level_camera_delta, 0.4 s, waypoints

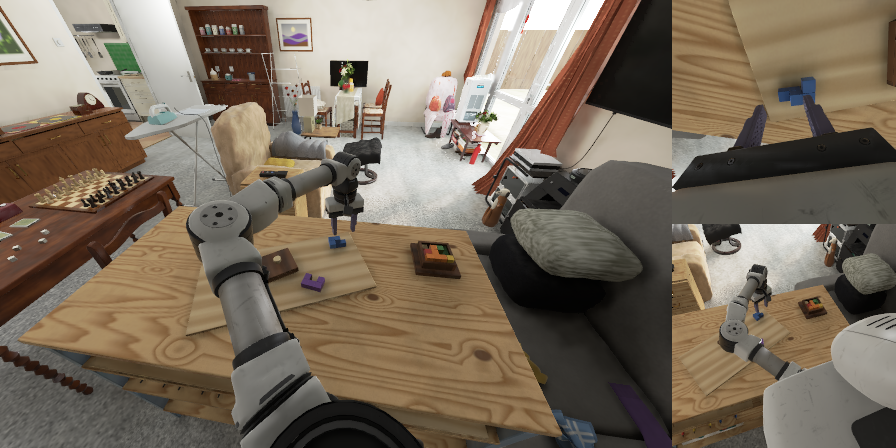R 26 483 570, 0 100 0, -96 0 -29, 52. Base. Camera 575, 0 63 78, 100 0 0

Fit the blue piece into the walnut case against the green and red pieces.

R466517508500511500500 B500500500
